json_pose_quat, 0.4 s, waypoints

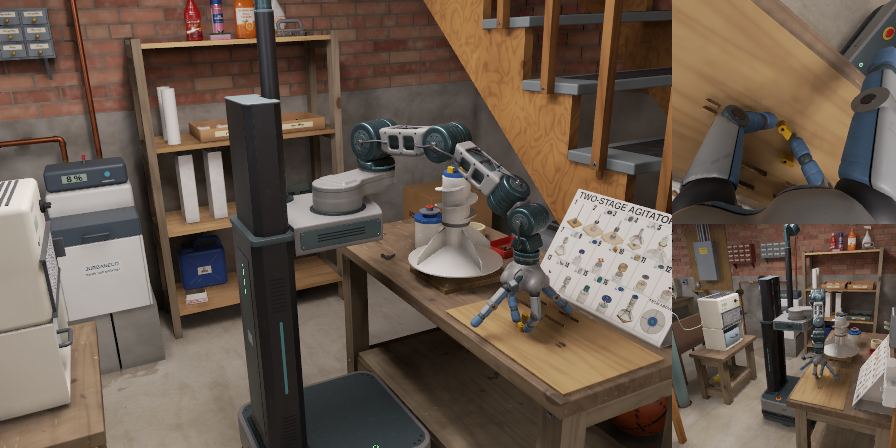R 356 -427 26, 0 1 -100, 18 98 1, 32, tips 0 -26 157, 124 0 138, 0 26 157, -124 0 138. Base. Camera -532 -1426 712, 36 88 -31, 92 -39 -5
{"arm": {"position": [0.356, -0.427, 0.026], "rotation": [0.001, -0.092, -0.996, -0.003], "gripper": 0.032, "thumb": [0.000, -0.026, 0.157], "index": [0.124, 0.000, 0.138], "middle": [0.000, 0.026, 0.157], "ring": [-0.124, 0.000, 0.138]}, "base": [0.000, 0.000, 0.000]}

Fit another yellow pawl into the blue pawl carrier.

{"arm": {"position": [0.356, -0.427, 0.020], "rotation": [0.000, -0.091, -0.996, -0.002], "gripper": 0.019, "thumb": [0.000, -0.019, 0.157], "index": [0.124, 0.000, 0.137], "middle": [0.000, 0.019, 0.157], "ring": [-0.124, 0.000, 0.137]}}
